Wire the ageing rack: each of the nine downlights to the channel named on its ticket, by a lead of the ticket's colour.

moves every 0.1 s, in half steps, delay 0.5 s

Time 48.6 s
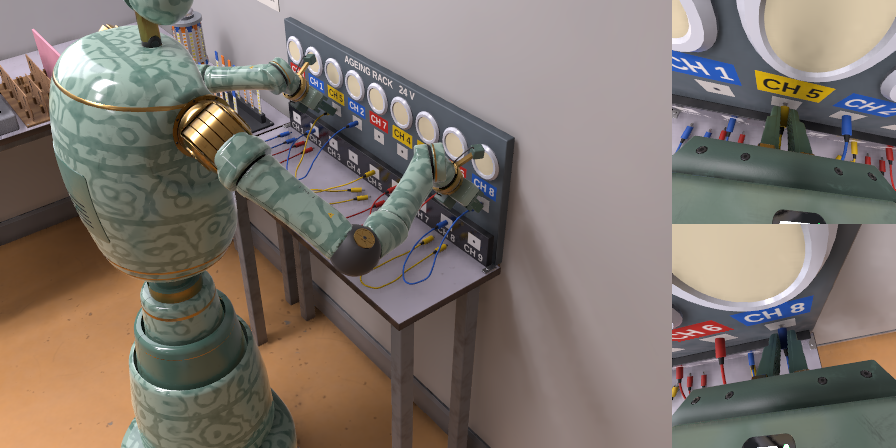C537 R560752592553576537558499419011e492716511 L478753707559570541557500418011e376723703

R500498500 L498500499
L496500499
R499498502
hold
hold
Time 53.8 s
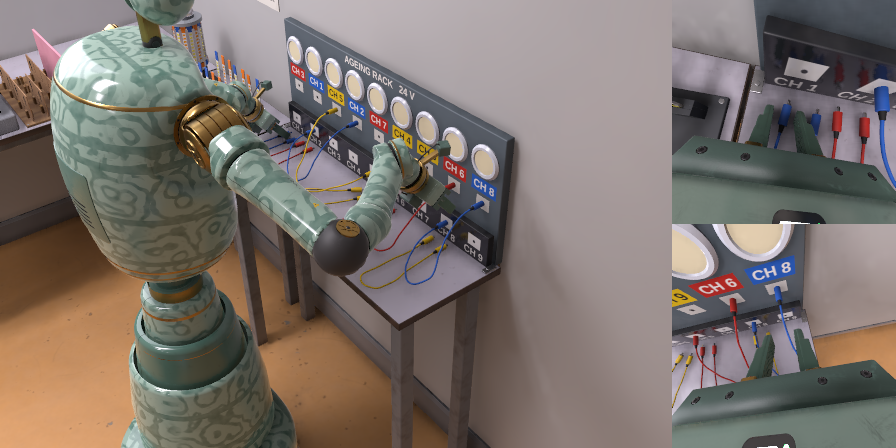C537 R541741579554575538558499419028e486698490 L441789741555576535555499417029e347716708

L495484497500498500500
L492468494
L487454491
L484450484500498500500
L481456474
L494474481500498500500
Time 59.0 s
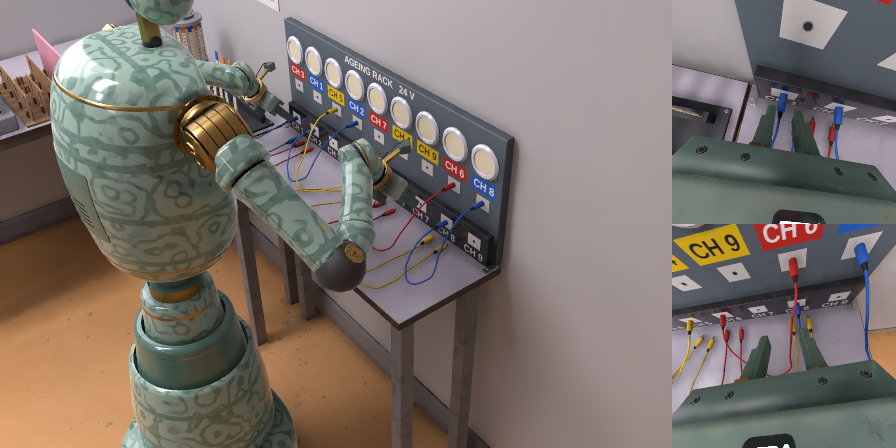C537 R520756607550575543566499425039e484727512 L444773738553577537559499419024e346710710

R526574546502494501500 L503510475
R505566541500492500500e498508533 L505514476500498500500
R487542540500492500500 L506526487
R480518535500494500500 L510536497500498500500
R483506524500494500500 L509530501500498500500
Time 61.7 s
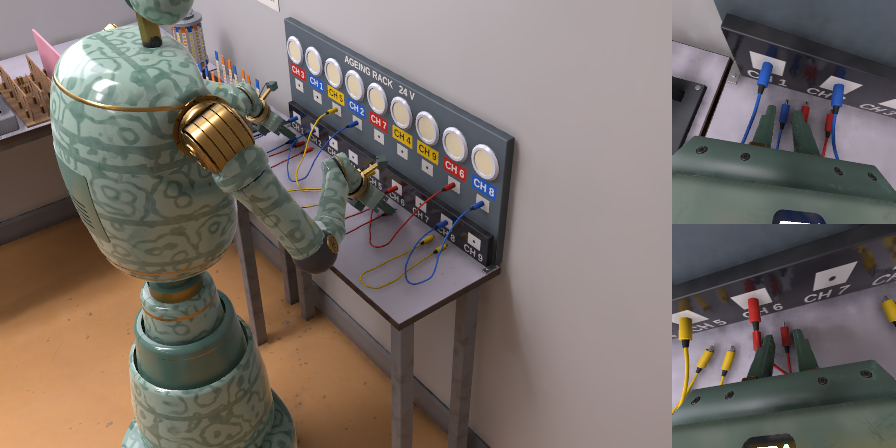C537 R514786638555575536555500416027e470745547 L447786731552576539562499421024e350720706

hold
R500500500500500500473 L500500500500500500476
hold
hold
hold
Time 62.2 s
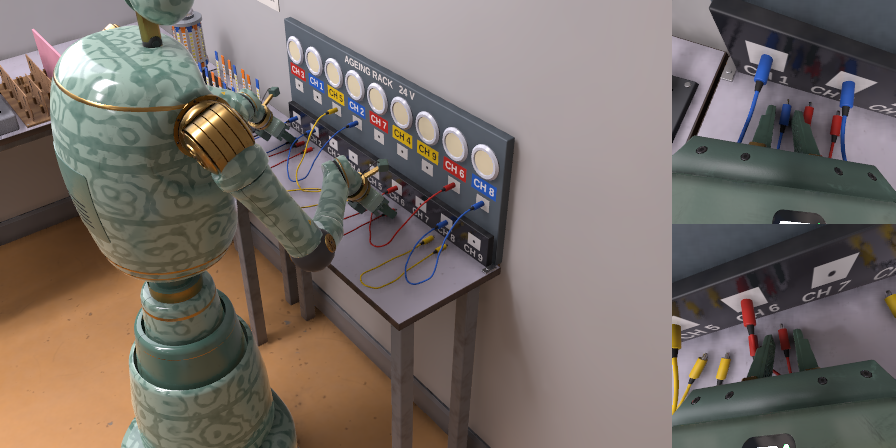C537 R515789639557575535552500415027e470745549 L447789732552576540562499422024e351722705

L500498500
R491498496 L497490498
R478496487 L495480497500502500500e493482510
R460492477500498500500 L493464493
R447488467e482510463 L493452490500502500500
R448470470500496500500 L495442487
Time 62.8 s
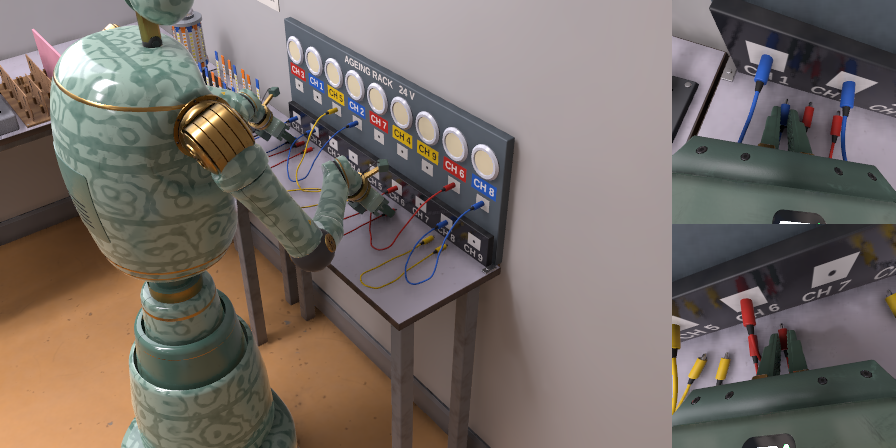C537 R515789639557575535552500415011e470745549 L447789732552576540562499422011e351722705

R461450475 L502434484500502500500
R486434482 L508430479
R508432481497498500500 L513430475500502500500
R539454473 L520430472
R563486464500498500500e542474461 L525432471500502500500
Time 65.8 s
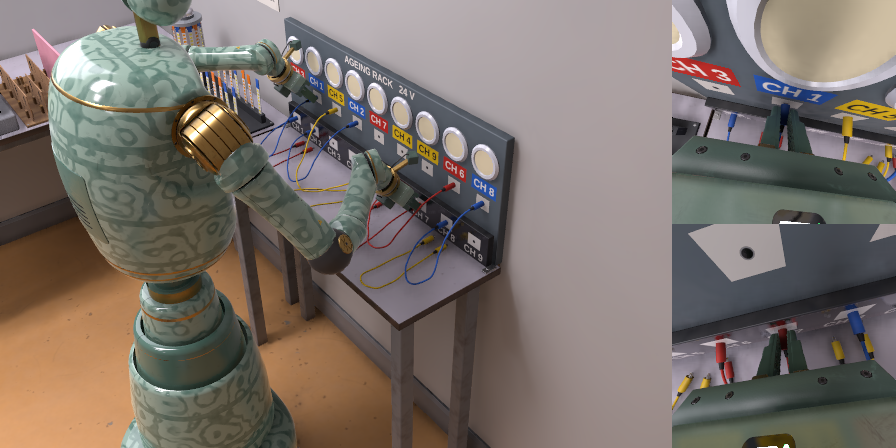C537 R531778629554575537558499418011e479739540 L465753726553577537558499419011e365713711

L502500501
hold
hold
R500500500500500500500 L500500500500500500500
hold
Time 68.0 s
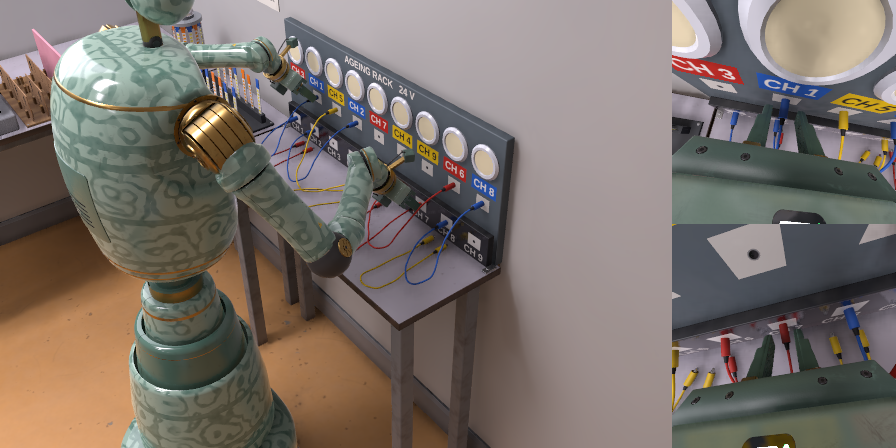C537 R527774628555575538557499418028e478740537 L462750724554576536556499417032e361711712

R440500560e470508562 L473578500500508500500
R444506561498502499500e470506560 L493588503500508500500
R450520560e471502558 L502592501500506500500
R465534549500502500500e480500542 L503592502500506500500
R499548519502502501500e500498510 L503590500500506500500
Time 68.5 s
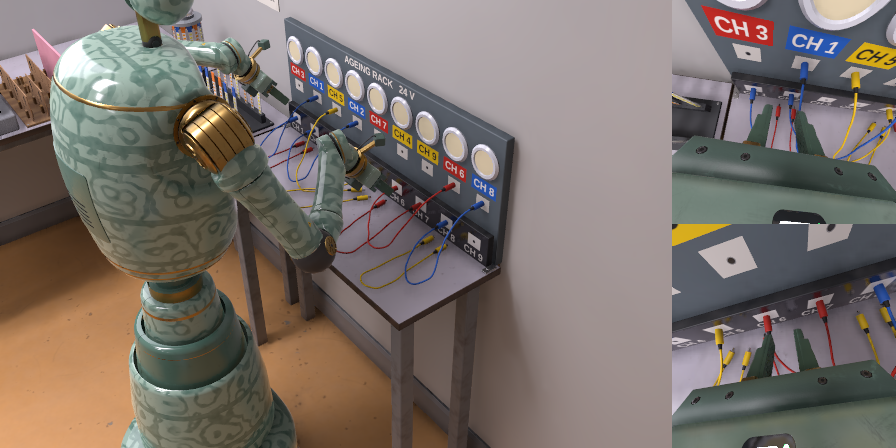C537 R511770638555575536555500416028e470745547 L443751720556576533551499414032e343703713

R527550490502502501500e516496484 L504580501500506500500
R538534471500502500500e523496472 L510556503500506500500
R531514470500502500500 L517530504500506500500
R519502480 L515510506500506500500
R511500488500502500500 L511502505500506500500
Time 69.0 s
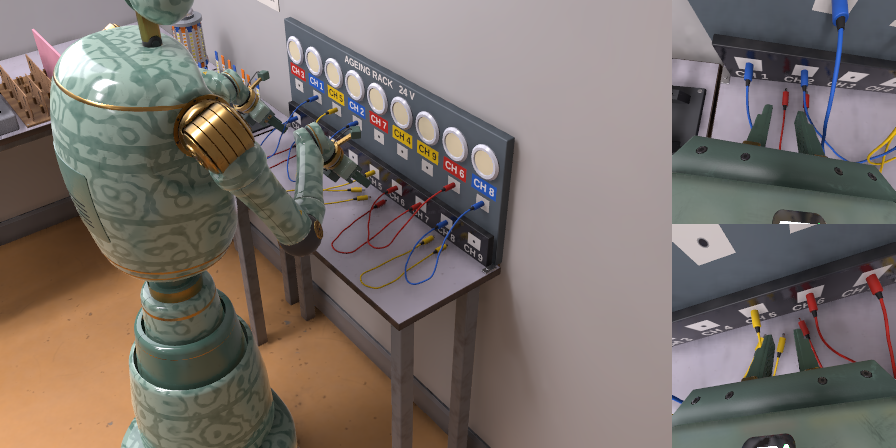C537 R499775653556575535553499416028e463746562 L442775721558576529545499411032e341710709

R506500495500502500500
L503498500500502500500
hold
hold
hold
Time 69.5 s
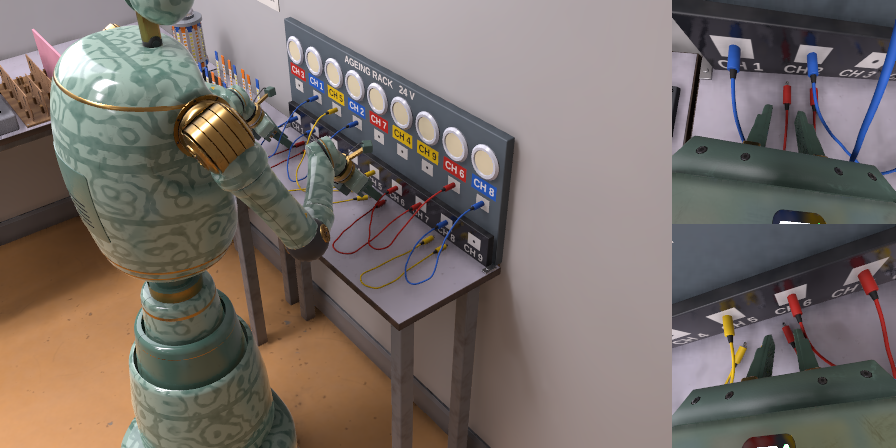C537 R506781647557575534552499414028e467746557 L445785722560576525540499408032e346716707

L508504503
R503502500500498500503 L515508506
R509514501500490500500 L521510508
R515526503500482500500 L521510508
R518532503500482500500 L523510506
R516534502500486500500 L521510508
R512526501500490500500 L517508507
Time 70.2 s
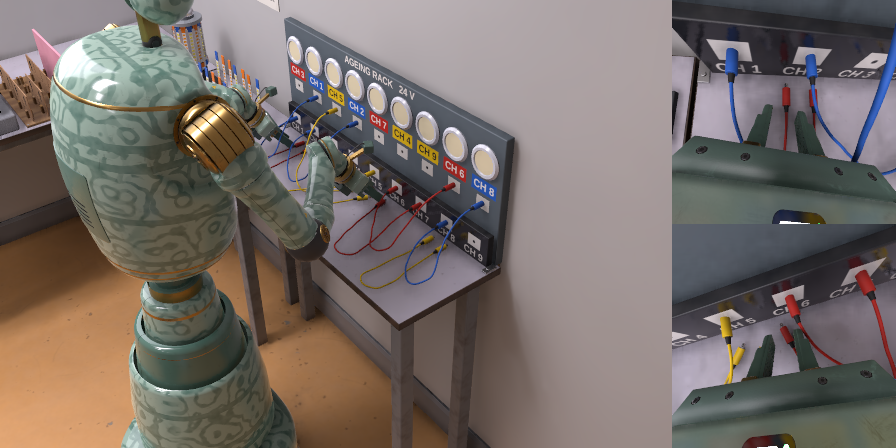C537 R506781647557575534552500414028e467746557 L447786723560576525539499408032e348717707

R508518499 L511504505
R504508498
hold
hold
R500502500499500502469 L500500500500500500468
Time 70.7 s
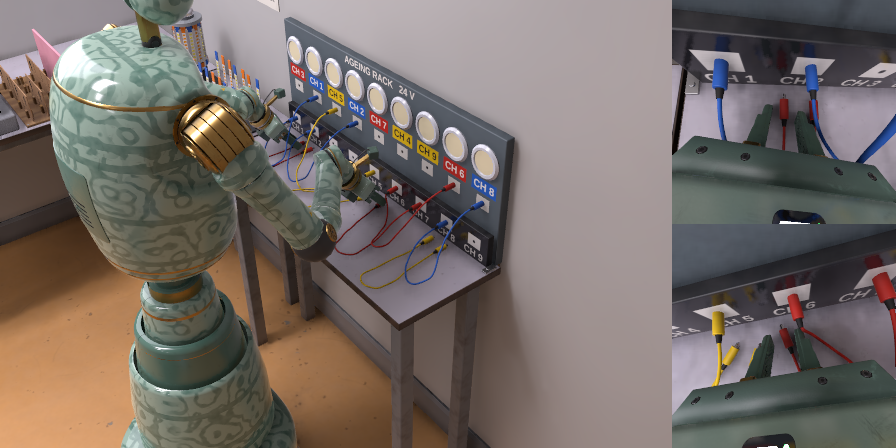C537 R509787648553575540562499421030e471744554 L452789725560576525539499408032e353719706

hold
hold
R502500501
R500500500 L498500499
R492498494 L491498496500498500500
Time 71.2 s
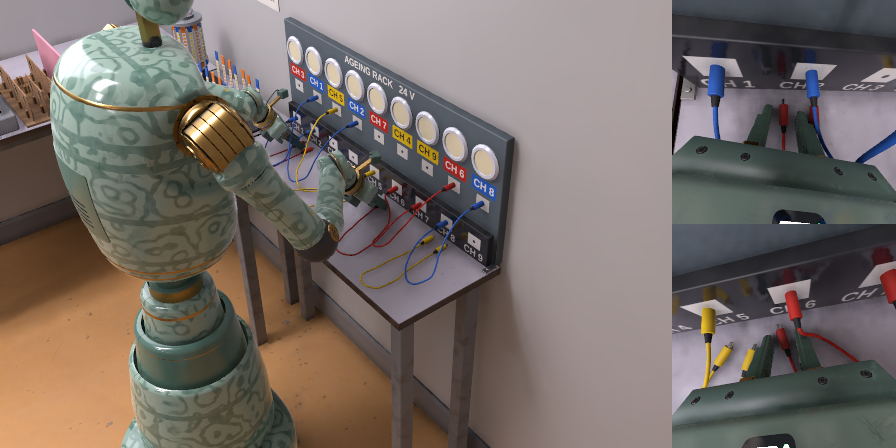C537 R509789648552575541563499422031e471744554 L453789725560576525539499408032e354720706

R482496484 L481496492500494500500
R465494470501502498500 L466492486500494500500
R452488461e479514461 L457488481500494500500
R452468464500502500500e481512464 L456472483501494498500
R463446473e485508477 L460456487500494500500
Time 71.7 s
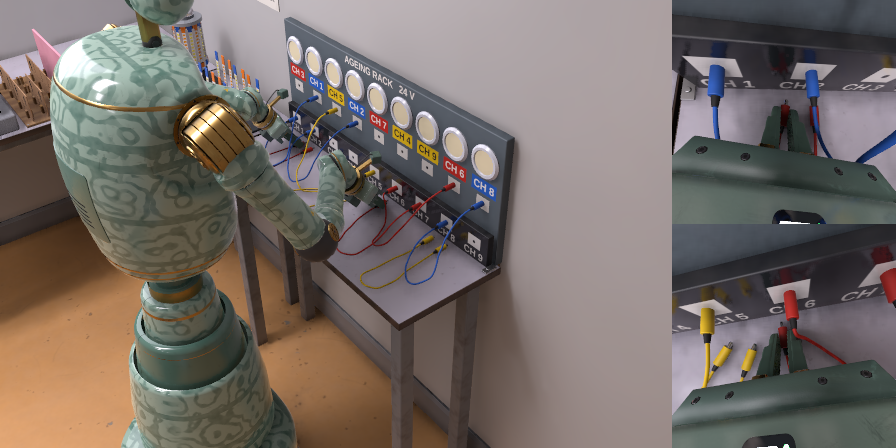C537 R509789648552575541563499422011e471744554 L453789725560576525539499408011e353720706

R478428489500502500500e488506499 L472436495500494500500
R490418507e493502524 L482424504500494500500
R495418531500502500500e493500551 L492418519500494500500
R495424548e491496572 L497420532500494500500
R493432561500502500500e490492583 L500424544500494500500
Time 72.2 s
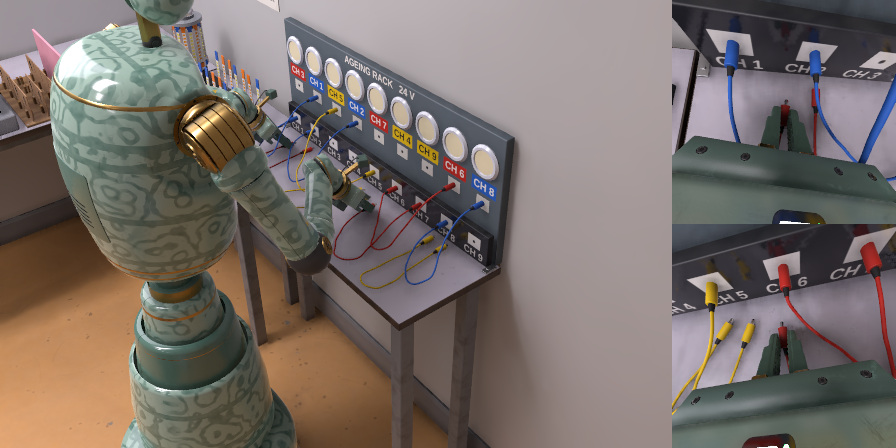C537 R499784640552575541562500421011e467747545 L444785721559576528544499410011e343716706

R494436567e491484589 L502430553500494500500
R497442569500502500500e495478587 L505438555500494500500
R505448570500502500500e501470582 L509448556500492500500
R515468558501502498500 L520468548500492500500
R525488540501502498500 L526488536500492500500
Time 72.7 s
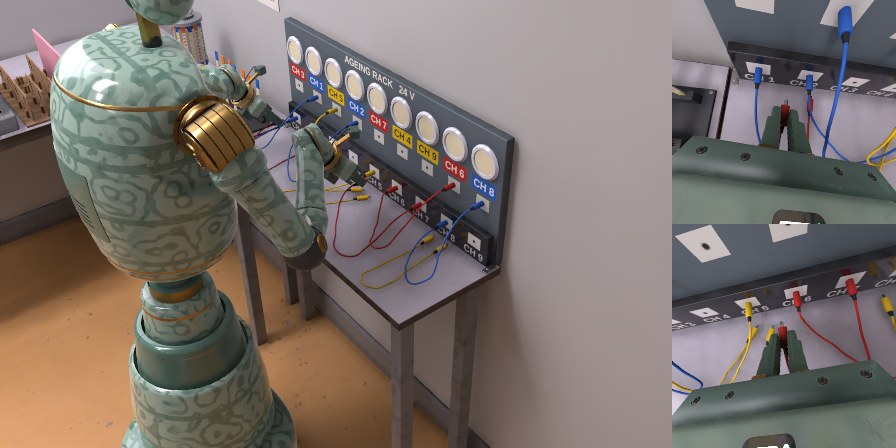C537 R497764646553575540561500420011e464746558 L440765725557576532549499413011e338705711

R522500521 L525498520500492500500
R515500510500502500500 L515500510
L505498503501496498500
R502498501
hold
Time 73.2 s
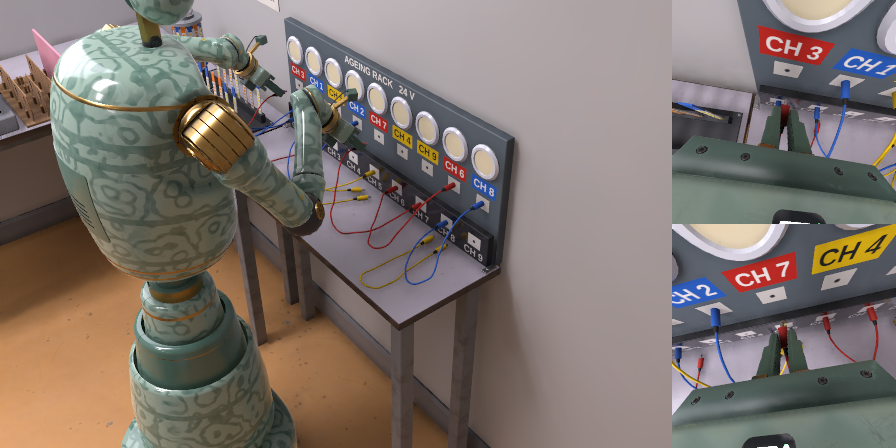C537 R498753663554575538559499419011e465740576 L443753739555576535554499416011e342702713

L501500498
hold
hold
R505500503499500502500 L507500505499500502500
R513500509 L516500509498500503500
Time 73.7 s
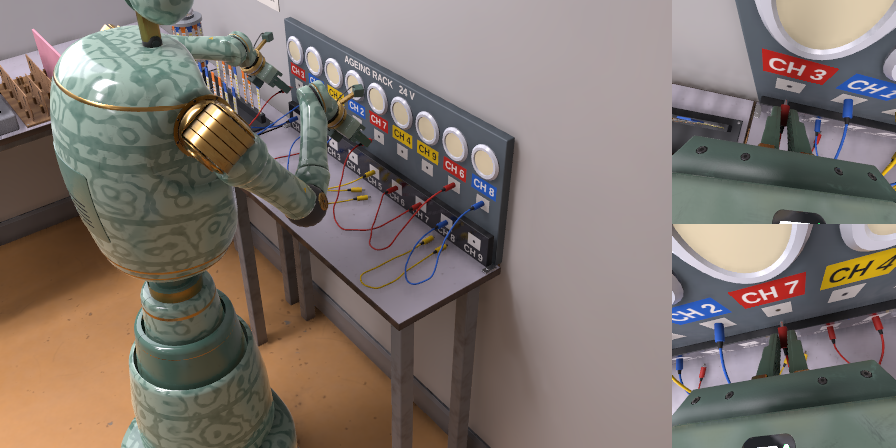C537 R501753665554575538558499418011e466739578 L445753741554576537558499418011e345703713

R516500512499500502500 L519500511498500503500
R515500510499500502500 L517500510
R513498509 L513498509
R513498509 L513498509
R513498509 L513498509
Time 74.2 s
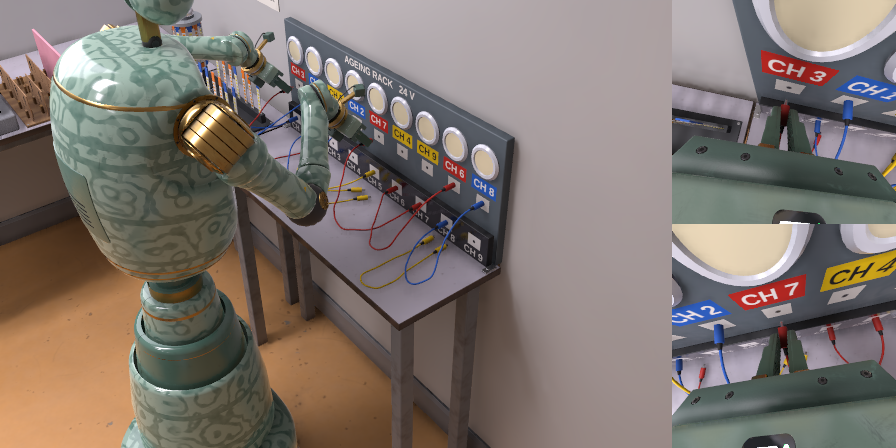C537 R502753666554576537558499418011e466738579 L447753742553576536558499418011e347704713

R517500510 L516500509
R521500512 L519500511
R524500515 L521500512
R522500513 L519502511
hold
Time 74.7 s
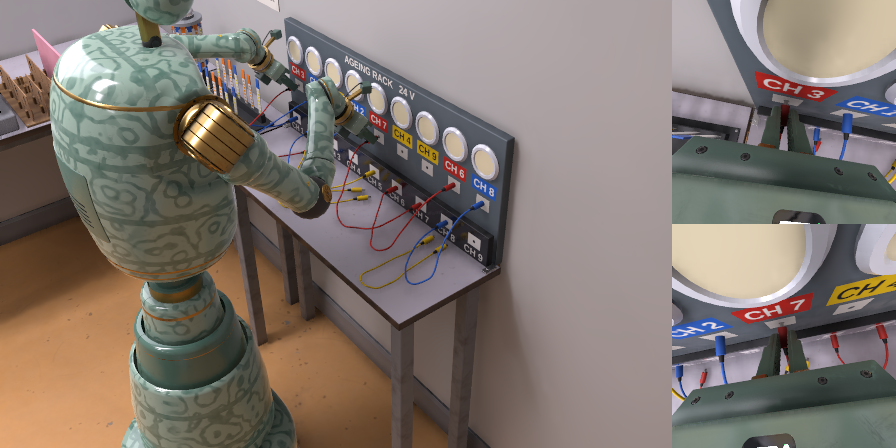C537 R505753668553577537558499419011e468736581 L451753745553577536558499418011e350706713

R509500504504500498500 L506500502
R503500500 L501500498
R501500498 L500500497
Re508498496
L501500498500500500500
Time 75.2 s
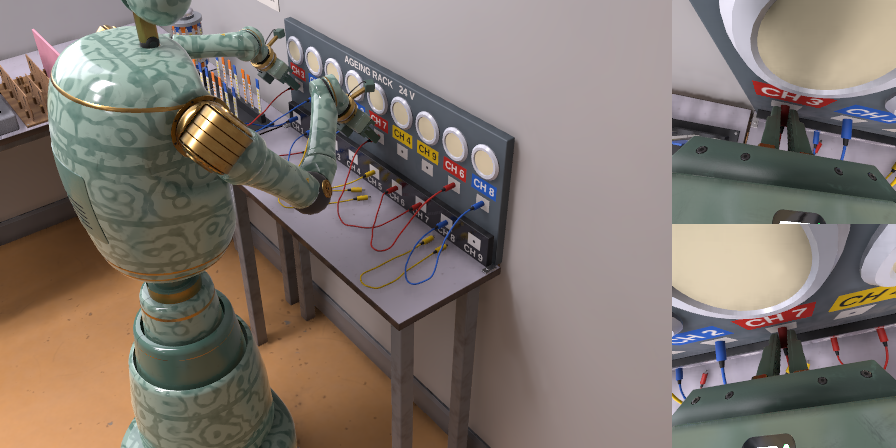C537 R507753669552578536558499419011e469734582 L452753746552578536558499418011e353706713

hold
hold
hold
R503498500e527486493
Re555470488
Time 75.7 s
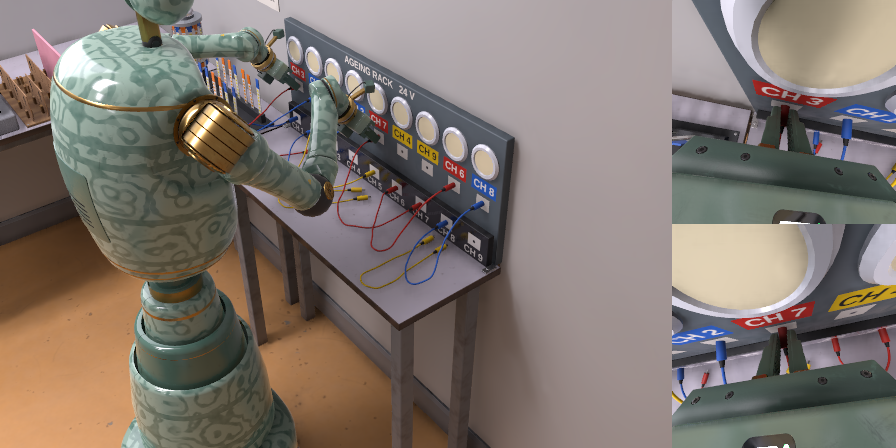C537 R507753669552577537558500419011e470735581 L452753746552577536558499419011e352706713

Re566458486
Re565450488
Re563444491
Re558438495
R504498498500500497500e553434498
Re543438501
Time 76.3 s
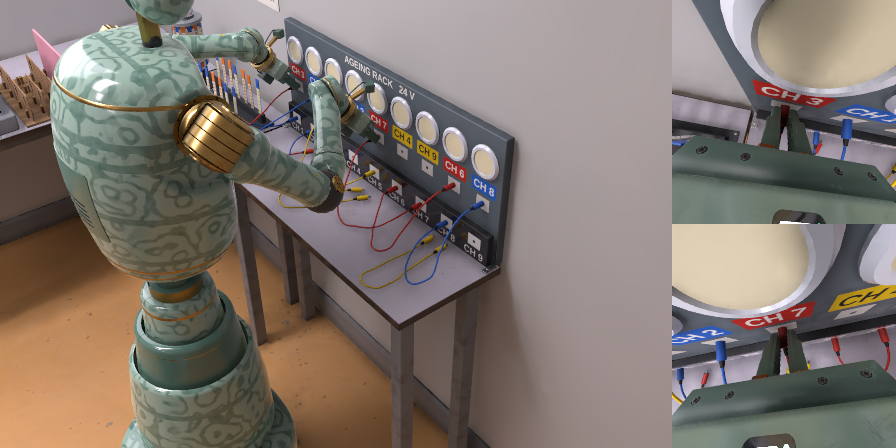C537 R507753669552577537558500419011e475732580 L452753746552577537558499419011e352706713

hold
R504498498501502498500e510484500
hold
hold
R504498498501502498528 L500500497500500500526
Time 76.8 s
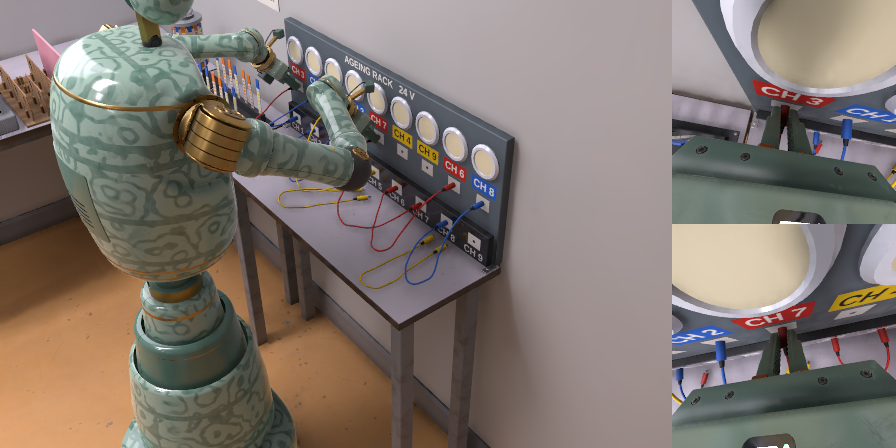C537 R506753670552577537559499419011e490717578 L452753746552577537558499419011e352706713

hold
hold
hold
hold
R489490495500496500500 L492490497
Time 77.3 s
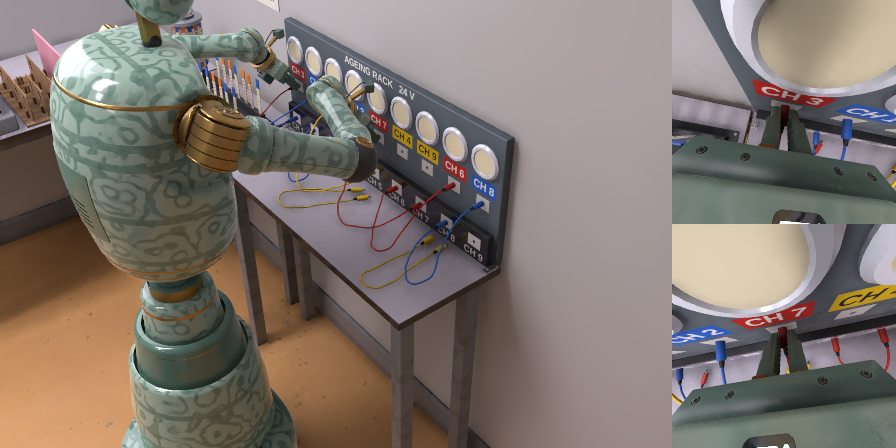C537 R506753670552577537558500419017e493712579 L452753746552577537558499419020e352706713

R482480487500492500500 L486482492
R483472466500490500500 L478472482
R491472444500490500500 L474464471
R507478421500490500500 L476460458
R524486407500490500500 L480460449
R535494400500490500500e534486390 L490466439
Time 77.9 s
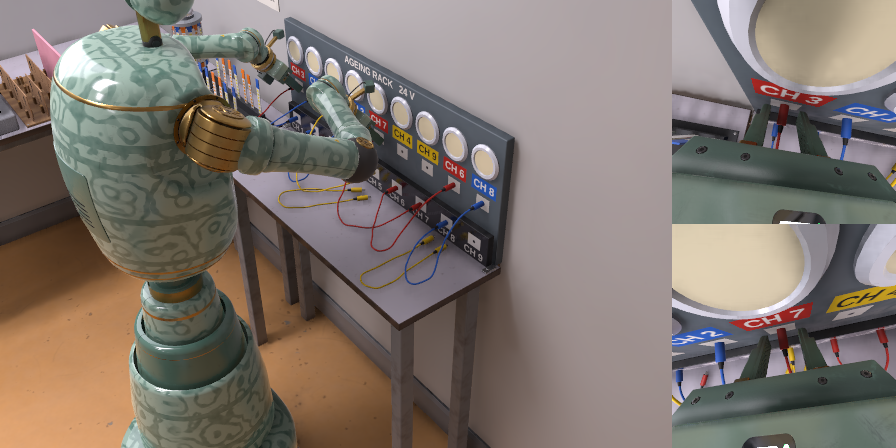C537 R506752669552576538559500419039e494712577 L451752745552577537558499419037e351705714

R537498399500492500500e528480385 L500472431e502492504
R540498399500492500500 L515482427
R542500400500490500500 L528492426
R542502400499490502500 L538504429
R542502403499492502500 L542514434
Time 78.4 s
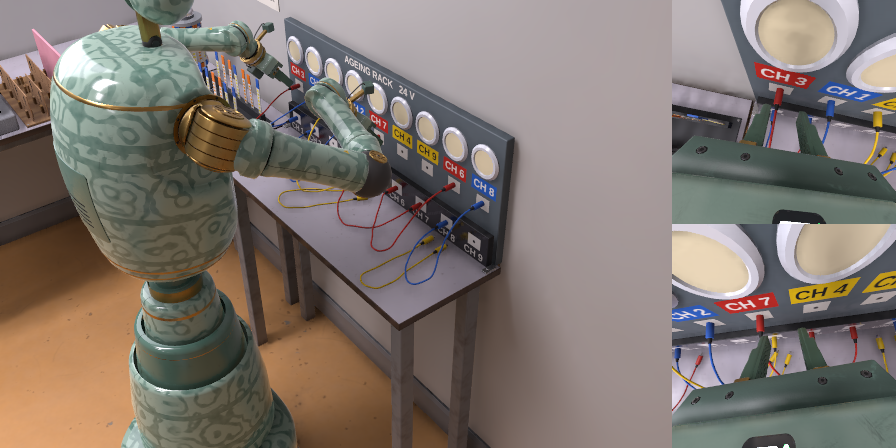C537 R507746651549576543567500425039e502711556 L445743735552577537558499419037e344700714

R544504404498492499500 L538532443501500498500
R543510405498490499500 L531550453
R543514405500490500500 L522566466
R546522408500490500500 L516572477
R548536416500490500500 L508578486
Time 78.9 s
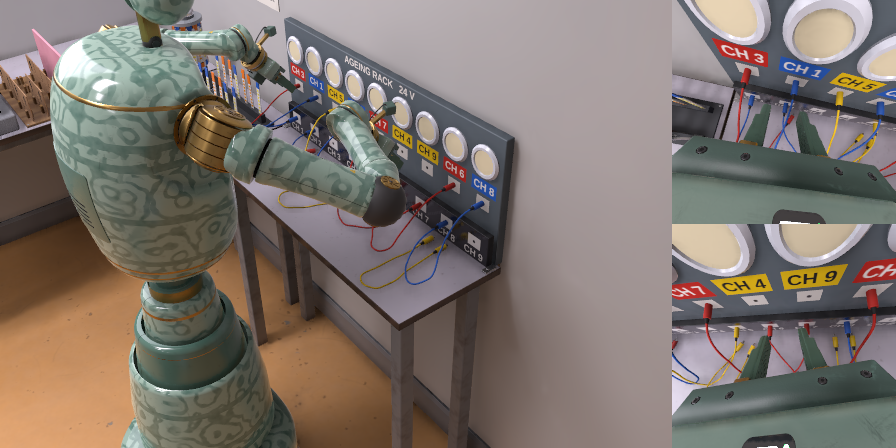C537 R516746628545576547572500431039e504706531 L450741718552577536558499419037e351704714

R548550429500490500500 L503578492
R542572459500492500500e490500486 L502580497
R533588492500492500500e504524518 L503578500
R525592513500490500500e510540534 L502576504
R520588517500490500500e509542539 L500572507
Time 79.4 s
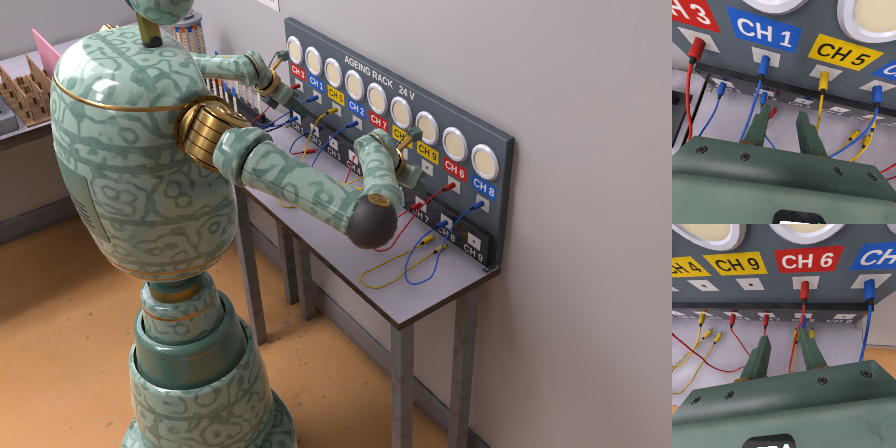C537 R529750601541576550579498438039e496695501 L458756707553577537558499419037e361717708

R514572518501490498500 L493554517
R510552517501492498500 L489534526
R504532512500492500500 L489516526
R501518508500492500500 L493506517
R499506504500494500500
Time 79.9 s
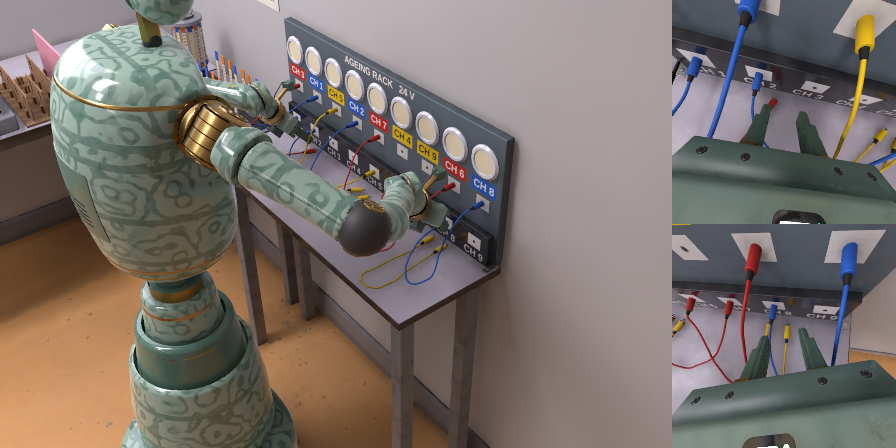C537 R538768595537576553583499444039e496699503 L459775707553577537558499419037e361723704

R500502500 L498500503501502498500
hold
L499500502500500500500
hold
hold
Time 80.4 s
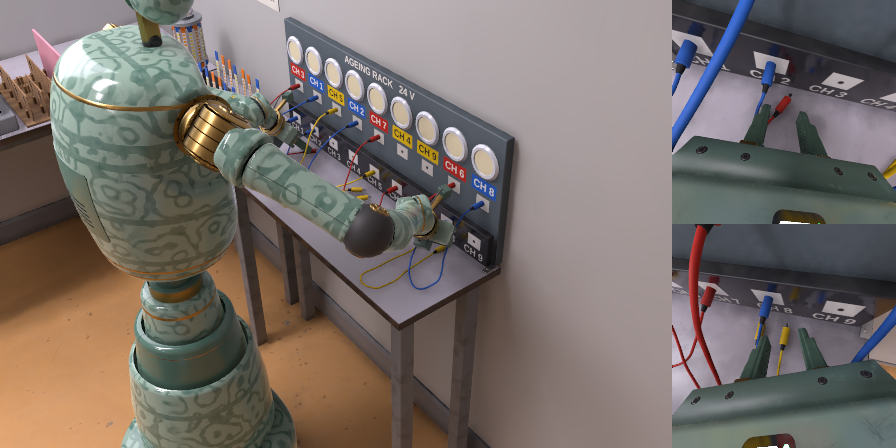C537 R541781598533575557588498452039e498704510 L458784712553576537558499419037e359724704

hold
R501514508 L504508505500500500504
R504528515 L510518510
R504532515 L517522514
R503526510 L518520516
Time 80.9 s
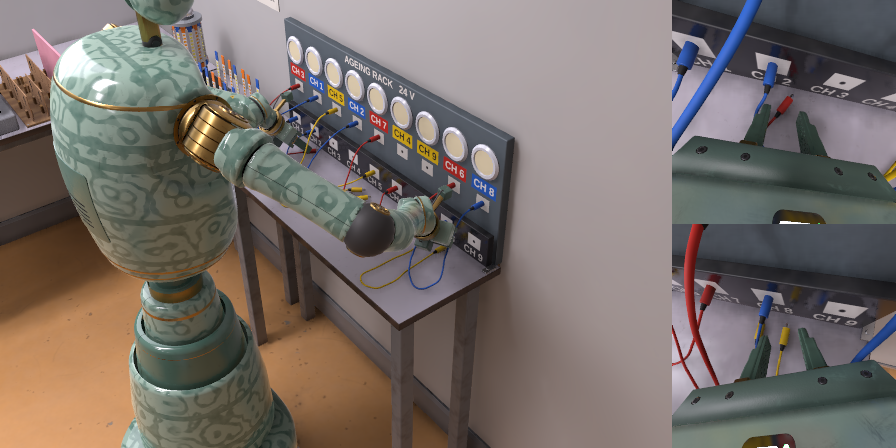C537 R541781598532576557588498452039e498704510 L457784713553576537558499418037e359724704

R501520506 L516514512e519500501
R499514504 L510510510
R500506503 L507506507
hold
hold
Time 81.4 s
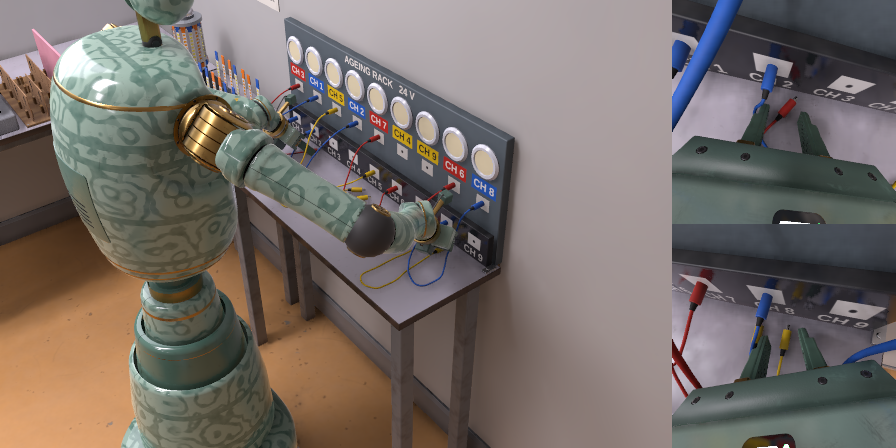C537 R542786601532576557588498452039e498707513 L460787714553576537558499418041e361725703

hold
L497490498
L493476495
L493470495
L493470495
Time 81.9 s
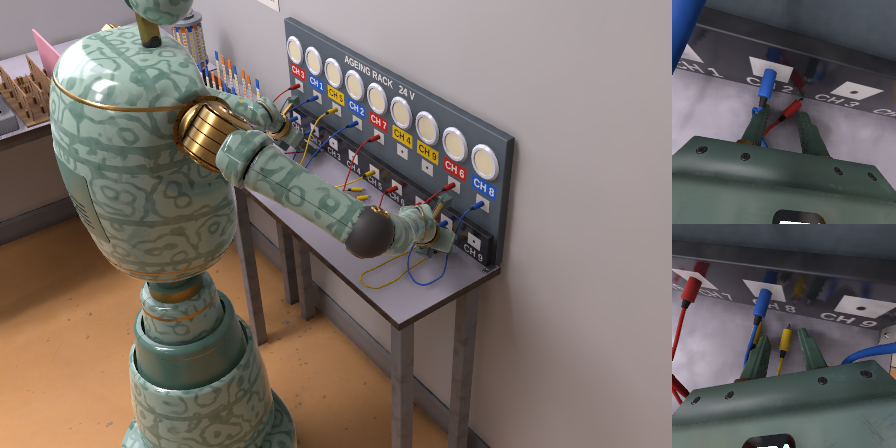C537 R542788601532576557588498452039e498709515 L462789716553576537558499419041e364725703

L496472495
L498476496
hold
hold
L500492500
hold
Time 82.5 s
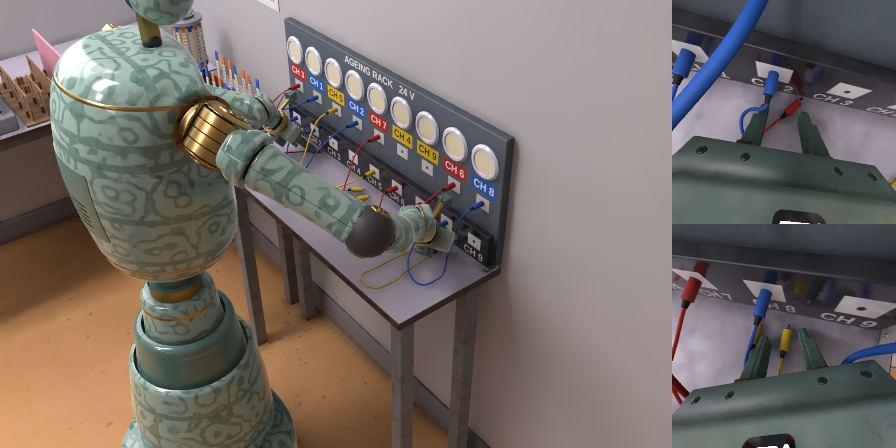C537 R542788601532576557588498452039e498709515 L459784715553576537558499419041e361723704

hold
hold
R502502501500500500461
hold
R500502500
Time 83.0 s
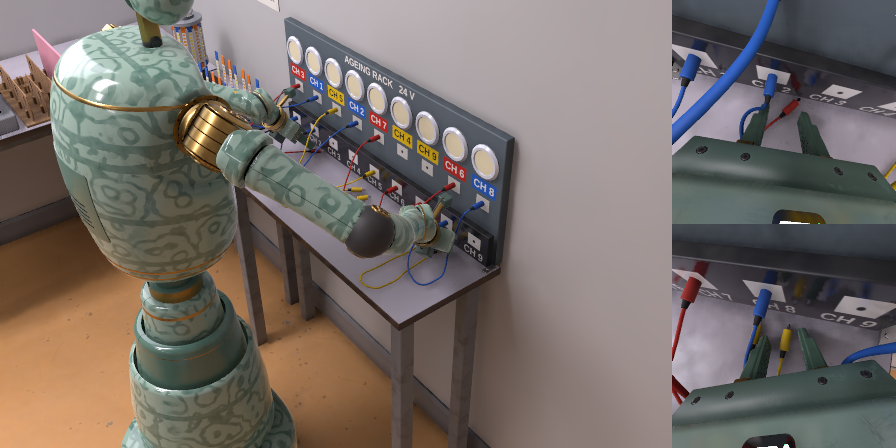C537 R542788601532576557588498452040e498709515 L459782715553576536558498418041e361723705

hold
R498496499500502500500
R495484497500508500500
R493464493502514501500
R489444487500520500500
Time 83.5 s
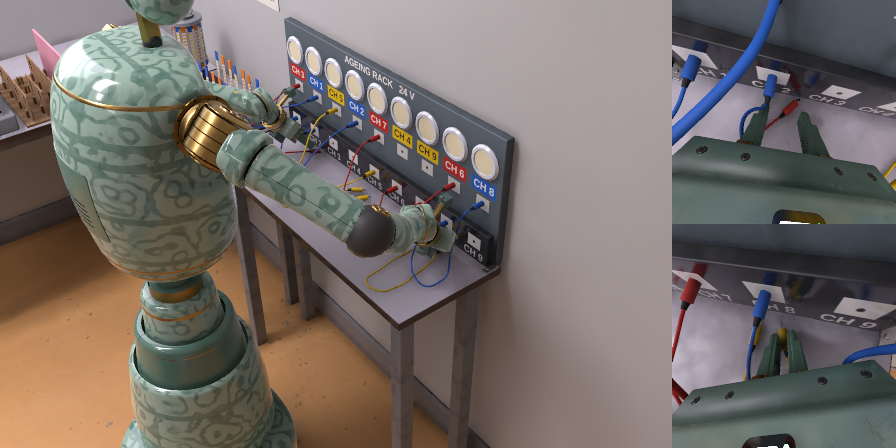C537 R542788601532576557588498452011e498709515 L459782715553576536558498418041e361722705

R495440472501524498500
R503450451501526498500
R515472434500526500500
R528494429500526500500
R538508446500526500500
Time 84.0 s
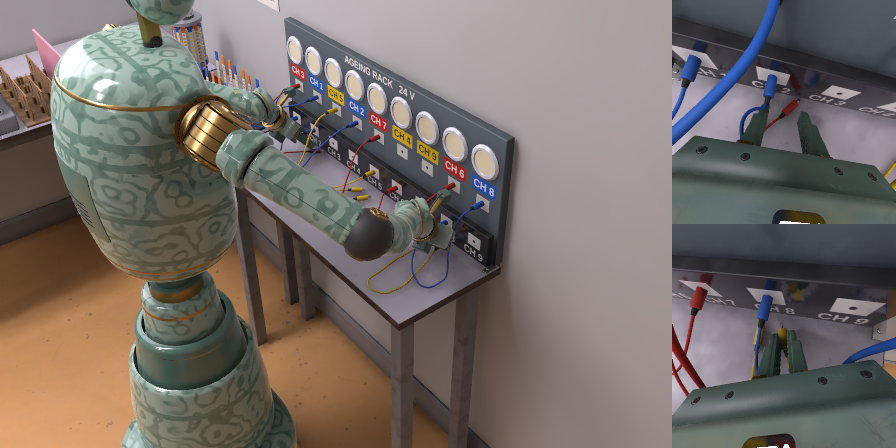C537 R541784600536576555584499446011e497709512 L459782715553576536558498418041e361722705

R541512477500526500500
R533508502500522500500
R520504509500514500500
R511500505500508500500
R504500501 L498496499
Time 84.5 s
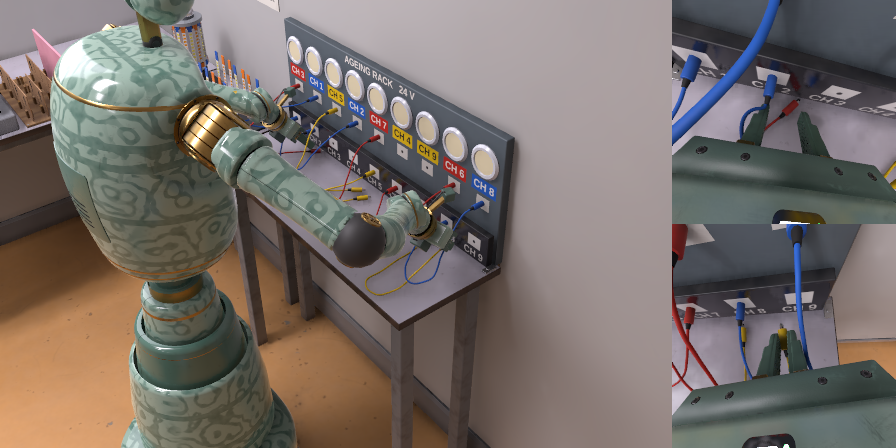C537 R546776586549575544568499427011e493704502 L459782715553576536558498418041e361722705

hold
hold
hold
hold
hold
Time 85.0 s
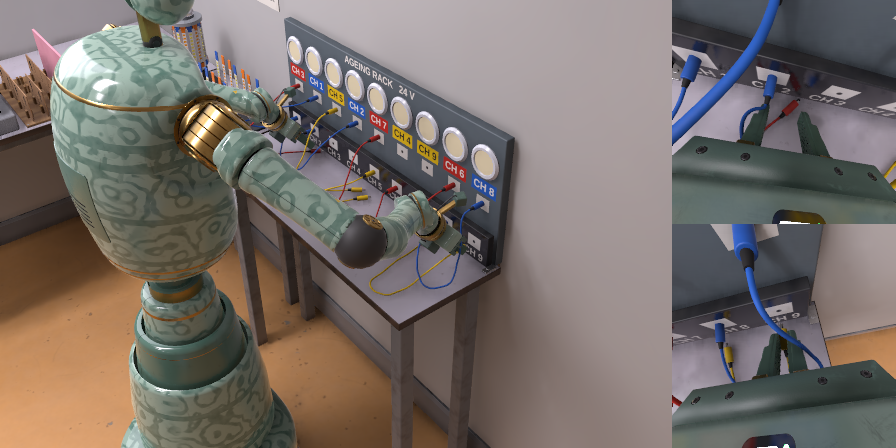C537 R552778586553576538559500419011e494707505 L459782715553576536558498418041e361722705

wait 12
R507498505
R512498511
R515498513500502500500
R515498510
R513498509
R513498509
R515498510
R515498510
